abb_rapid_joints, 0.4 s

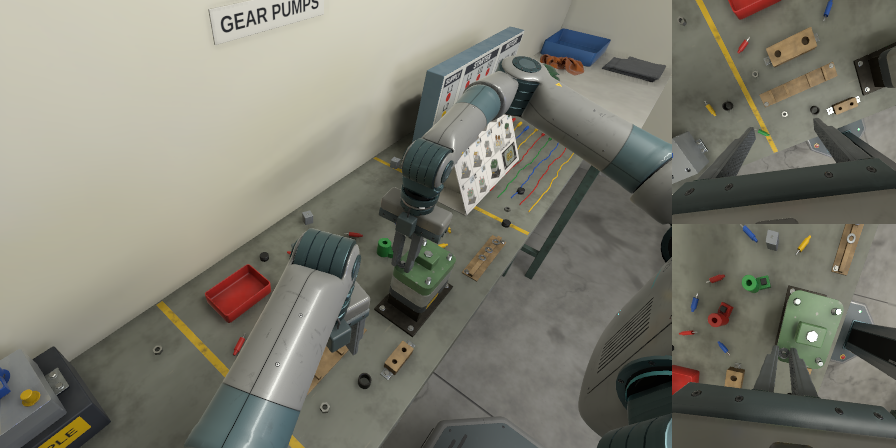R joints 100 17 -96 112 -83 83 -1, 497 3 150, 0 0 -100, -100 -9 0, 20. L joints 101 61 -95 129 97 -90 53, 464 298 171, 0 -1 -100, -26 -96 1, 108. Torso joints 715. Base. Camera 271 525 777, 45 -56 -69, -76 -65 4
T_ROB_R: MoveAbsJ [99.6,17.1,-96.5,112.1,-83.0,83.2,-0.9], vmax, fine, tool0;
T_ROB_R: g_MoveTo 19.7;
T_ROB_L: MoveAbsJ [101.3,60.8,-94.6,128.9,97.5,-90.3,52.7], vmax, fine, tool0;
T_ROB_L: g_MoveTo 107.9;
Set_torso [714.6];
Set_base [0.0,0.0,0.0];

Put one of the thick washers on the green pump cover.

T_ROB_R: MoveAbsJ [100.0,17.1,-96.4,112.0,-82.5,83.3,-1.0], vmax, fine, tool0;
T_ROB_R: g_MoveTo 34.7;
T_ROB_L: MoveAbsJ [101.3,60.8,-94.6,128.9,97.5,-90.3,52.6], vmax, fine, tool0;
